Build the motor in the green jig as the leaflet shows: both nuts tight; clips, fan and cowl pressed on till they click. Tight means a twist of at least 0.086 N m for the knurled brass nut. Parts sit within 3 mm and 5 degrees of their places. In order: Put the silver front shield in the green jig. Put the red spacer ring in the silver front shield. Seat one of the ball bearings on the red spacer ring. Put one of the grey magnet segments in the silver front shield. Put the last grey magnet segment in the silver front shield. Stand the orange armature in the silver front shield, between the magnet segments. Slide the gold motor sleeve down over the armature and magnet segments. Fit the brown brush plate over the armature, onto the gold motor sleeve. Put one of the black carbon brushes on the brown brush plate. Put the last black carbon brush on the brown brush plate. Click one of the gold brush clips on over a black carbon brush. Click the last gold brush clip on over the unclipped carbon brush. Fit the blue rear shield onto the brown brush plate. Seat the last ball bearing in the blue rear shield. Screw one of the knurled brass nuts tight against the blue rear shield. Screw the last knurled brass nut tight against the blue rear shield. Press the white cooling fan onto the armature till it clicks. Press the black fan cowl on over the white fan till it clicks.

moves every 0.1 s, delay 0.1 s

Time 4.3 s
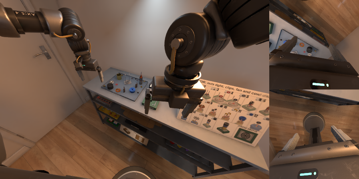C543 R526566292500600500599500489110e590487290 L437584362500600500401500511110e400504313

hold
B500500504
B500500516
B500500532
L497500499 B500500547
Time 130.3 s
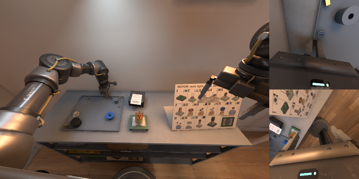C543 R576566299500600500570500428110e627491262 L442646385500600500492500400013e418549335

hold
hold
hold
hold
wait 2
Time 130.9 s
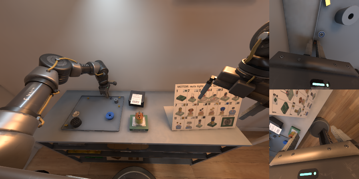C543 R576566299500600500570500428110e627491262 L442646385500600500492500400013e418549335

hold
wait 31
L500495500
L500490500
L500482500
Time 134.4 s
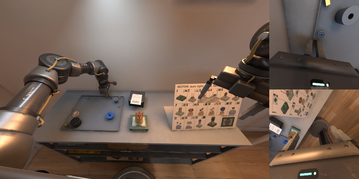C543 R576566299500600500570500428110e627491262 L442646385500600500492500400013e418549334

L499478498500502500500
L494482493499506500500
L489492488499509500500
L485503484499512500500
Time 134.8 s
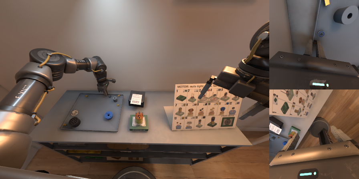C543 R576566299500600500570500428110e627491262 L441639384500600501488501401014e415543333

L485511484499512500500
L489515488499509501500
L495514494499505501500
L499510498
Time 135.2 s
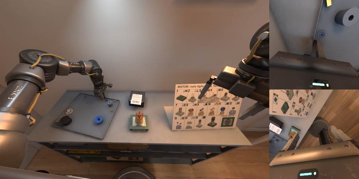C543 R576566299500600500570500428110e628491262 L436644378500600500474500403013e408544331

L501505499
hold
L500499500
hold
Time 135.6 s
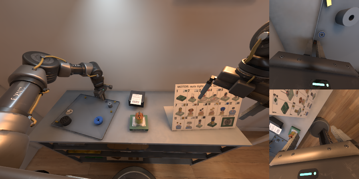C543 R576566299500600500570500428110e627491262 L436646378499600500474500404013e408545332

hold
hold
L500499500500500500510
hold
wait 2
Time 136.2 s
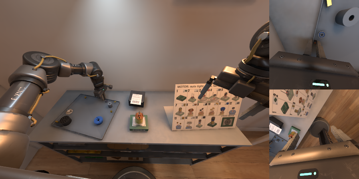C543 R576566299500600500570500428110e627491262 L435646378499600500474500403022e408546332

hold
hold
L500496499
L500490499
L500486500500496499500
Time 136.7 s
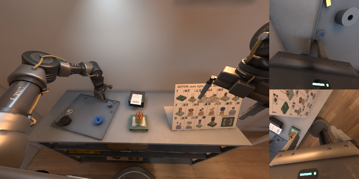C543 R576566299500600500570500428110e627491262 L435645378499600500474500404023e408545332

L501485500500490500500
L501488500500481500500
L501493501500474500500
L501496501500468500500
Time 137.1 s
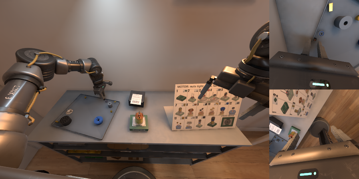C543 R576566299500600500570500428110e627491262 L436640378500600500488500401023e407542331

L502496500500466500500
L502496500500465500500
L502497500500466500500
L502498500500468500500
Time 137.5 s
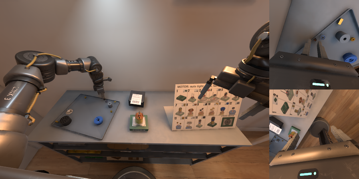C543 R576566299500600500570500428110e627491262 L437638379500600500541500409023e406544331

L501499501500471500500
L500500501500477500500
L501501500500483500500
L501501499500490500500
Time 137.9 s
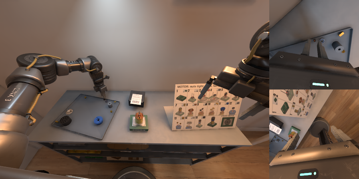C543 R576566299500600500570500428110e627491262 L437637379500600500570500429023e406546331

L500501500500495500500
L500501500
hold
L500500500500500500500
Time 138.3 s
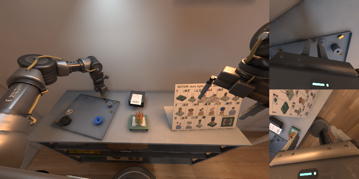C543 R576566299500600500570500428110e627491262 L437638379500600500577500436023e406547331

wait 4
L500498500500499500500
L500497500499497499500
L500497499498494498500
L500498499498491497500
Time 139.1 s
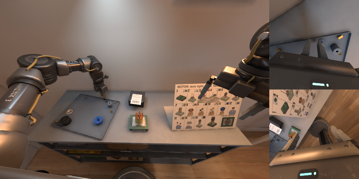C543 R576566299500600500570500428110e627491262 L437637379500600500578499438023e406547331

L499498500498489496500
L499499500497487495500
L499500499497486495500
L499501499498487495500
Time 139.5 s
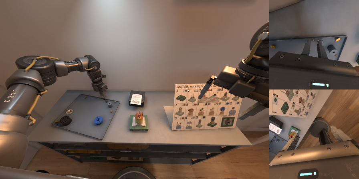C543 R576566299500600500570500428110e627491262 L437637379507600496588492453023e404548331

L499502499498490496500
L500502500499494498500
L500502500499497499500
L500502500500498499500
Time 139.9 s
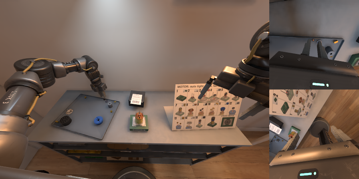C543 R576566299500600500570500428110e627491262 L437637378512599495593487465023e402550330

hold
hold
hold
hold
hold
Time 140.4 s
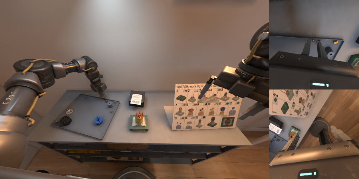C543 R576566299500600500570500428110e627491262 L437638378513599495593486466023e401551330

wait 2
L500495500
L500488500500500501500e502487500
L500476499501500502500e503474499
L501465498501500503500e502467497
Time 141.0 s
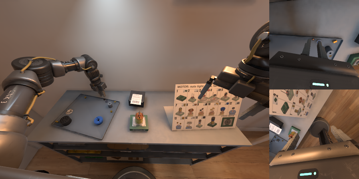C543 R576566299500600500570500428110e627491262 L437635378512599495593487466023e401549329

L501455498501500504500e505462496
L501448498502500505500e507457494
L501448498502500506500e510457493
L500452498501500505500e512460492
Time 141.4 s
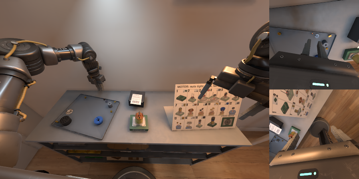C543 R576566299500600500570500428110e627491262 L437615378506600498594494466023e403533328

L500461499501500504500e513466493
L500473499501500503500e510477495
L500484500
L500492500500500501500
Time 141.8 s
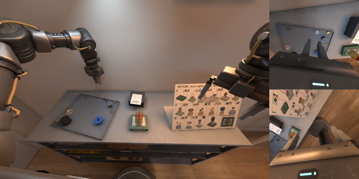C543 R576566299500600500570500428110e627491262 L437601377501600500594499466023e407519325

hold
hold
hold
L502499496
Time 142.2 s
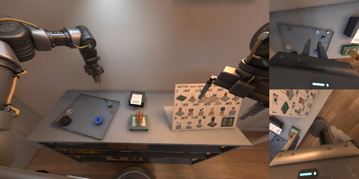C543 R576566299500600500570500428110e627491262 L437600377500600500594500466023e407518324

L504500491
L508505483500499500500
L512513476500498500503
L516521469500498500500
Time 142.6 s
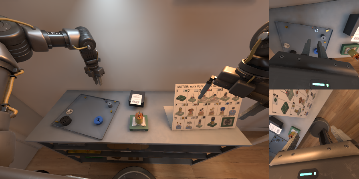C543 R576566299500600500570500428110e627491262 L439600374500600500594500466023e405518323

L518527463500498500500
L519530461500498500500
L519531462500498500500
L520533461499498500500e500516506
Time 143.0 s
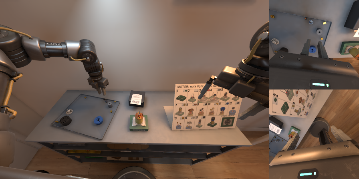C543 R576566299500600500570500428110e627491262 L447613357499600501595501470026e400523323

L520533462499498499500e504516507
L519534462500497499500
L518534464
L516533467499498500500
